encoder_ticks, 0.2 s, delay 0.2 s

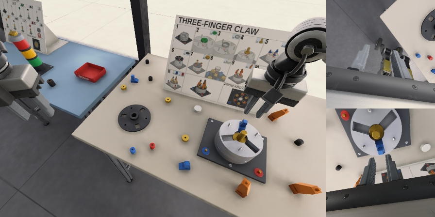R joints 93 65 -98 120 -91 85 -99, 374 -261 148, 0 0 -100, 44 90 0, 22. L joints 96 79 -91 126 94 -94 60, 335 313 193, 0 0 -100, 21 -98 0, 47. Torso joints 472. Base. Head 0 52. Camera 115 0 488, 62 0 -78, 0 -100 0
3107,2790,938,3416,1008,3020,919,22,3138,2948,1018,3486,3115,984,2728,47,472,0,0,2048,2047,2636

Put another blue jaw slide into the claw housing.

3106,2791,938,3415,1008,3018,917,22,3138,2947,1018,3486,3115,984,2730,47,472,0,0,2017,2048,2636
